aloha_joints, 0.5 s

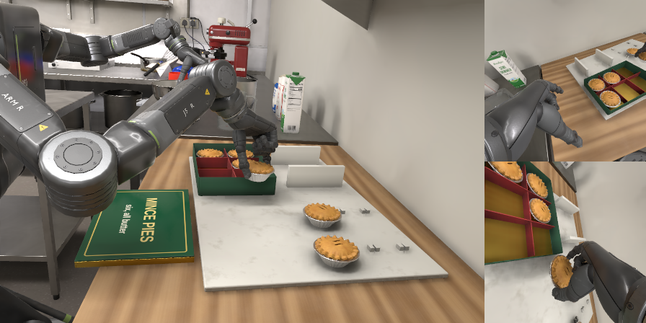R joints 54 38 -44 100 45 -76 -5, 565 -197 98, 22 -26 -94, 75 66 0, 44, tips 15 6 124, 14 87 125, 6 44 68, -10 41 60, -21 40 55. L joints 66 69 -50 105 90 -65 32, 486 274 200, -7 -42 -91, -99 16 0, 72, tips 16 12 123, 16 -106 124, 6 -44 75, -10 -40 66, -22 -39 60. Torso joints 315. Base. Camera 333 -933 375, 24 91 -33, 97 -24 7
[1.155, 1.200, -0.872, 1.836, 1.568, -1.128, 0.554, 0.75, 0.016, 0.012, 0.123, 0.016, -0.106, 0.124, 0.006, -0.044, 0.075, -0.010, -0.040, 0.066, -0.022, -0.039, 0.060, 0.949, 0.658, -0.766, 1.747, 0.779, -1.334, -0.083, 0.46, 0.015, 0.006, 0.124, 0.014, 0.087, 0.125, 0.006, 0.044, 0.068, -0.010, 0.041, 0.060, -0.021, 0.040, 0.055, 0.315, 0.000, 0.000, 0.000]

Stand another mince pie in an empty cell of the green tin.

[1.155, 1.202, -0.872, 1.838, 1.569, -1.128, 0.555, 0.74, 0.015, 0.012, 0.123, 0.016, -0.106, 0.124, 0.006, -0.044, 0.075, -0.010, -0.040, 0.067, -0.021, -0.039, 0.060, 1.015, 0.445, -0.852, 1.639, 0.648, -1.371, 0.003, 0.30, 0.014, 0.011, 0.124, 0.015, 0.081, 0.125, 0.006, 0.044, 0.068, -0.010, 0.041, 0.060, -0.021, 0.040, 0.055, 0.315, 0.000, 0.000, 0.000]
